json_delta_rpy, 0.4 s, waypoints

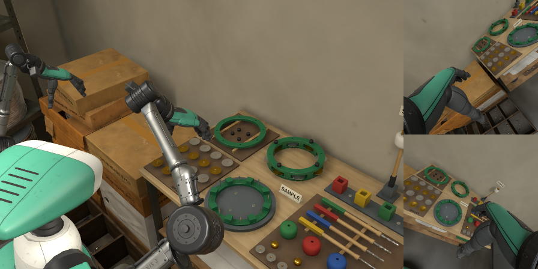R 477 9 417, 0 0 -100, 100 0 0, 96, tips 15 -12 123, 21 106 124, 4 106 125, -13 107 122, -28 104 102. L 324 504 385, 0 0 -100, -100 0 0, 96, tips 15 12 123, 21 -106 124, 4 -106 125, -13 -107 122, -28 -104 102. Base. Camera 33 -767 1107, 43 67 -60, 81 -58 -6

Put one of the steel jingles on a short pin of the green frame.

{"right": {"position": {"x": -0.8, "y": -0.1, "z": 0.5}}, "left": {"position": {"x": -0.7, "y": -0.1, "z": 0.4}}, "base": {"forward": 67.2, "left": 8.3, "turn_left": 3.1}}
